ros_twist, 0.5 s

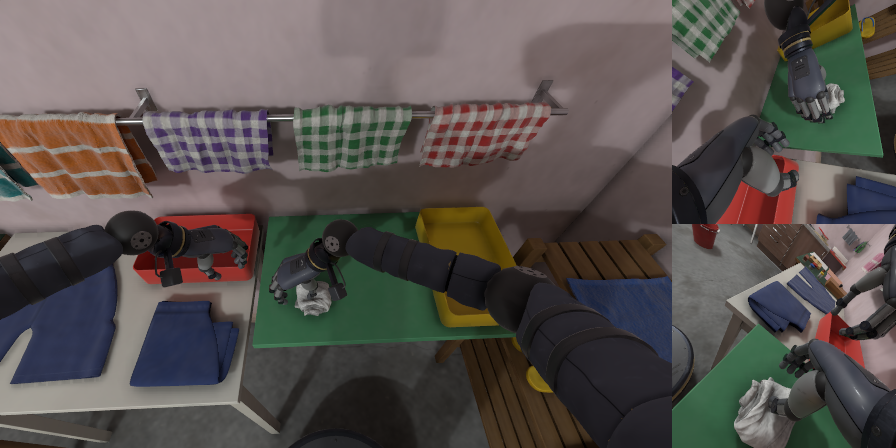R 461 92 860, 0 0 -100, -12 99 0, 45, tips 15 17 125, 21 77 125, 4 78 125, -13 78 122, -28 80 110. L 488 240 943, 0 0 -100, -61 79 0, 38, tips 15 -21 124, 21 -74 125, 4 -73 125, -13 -74 121, -28 -75 109. Base. Head 0 50. Camera 127 0 1530, 64 0 -77, 0 -100 0

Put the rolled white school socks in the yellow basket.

right_twist: {linear: {x: 0.002, y: -0.003, z: 0.020}, angular: {x: 0.03, y: 0.00, z: 0.00}}
right_gripper: {position: 0.046}
right_thumb: {thumb_x: 0.000, thumb_y: -0.002, thumb_z: 0.000}
right_index: {index_x: 0.000, index_y: 0.000, index_z: 0.000}
right_middle: {middle_x: 0.000, middle_y: 0.000, middle_z: 0.000}
right_ring: {ring_x: 0.000, ring_y: 0.000, ring_z: 0.000}
right_little: {little_x: 0.000, little_y: 0.000, little_z: 0.000}
left_twist: {linear: {x: 0.000, y: 0.000, z: 0.000}, angular: {x: 0.00, y: 0.00, z: 0.00}}
left_gripper: {position: 0.038}
left_thumb: {thumb_x: 0.000, thumb_y: 0.000, thumb_z: 0.000}
left_index: {index_x: 0.000, index_y: 0.000, index_z: 0.000}
left_middle: {middle_x: 0.000, middle_y: 0.000, middle_z: 0.000}
left_ring: {ring_x: 0.000, ring_y: 0.000, ring_z: 0.000}
left_little: {little_x: 0.000, little_y: 0.000, little_z: 0.000}
cmd_vel: {linear: {x: 0.000, y: 0.000}, angular: {z: 0.000}}
head: {pan: 0.00, tilt: 0.00}
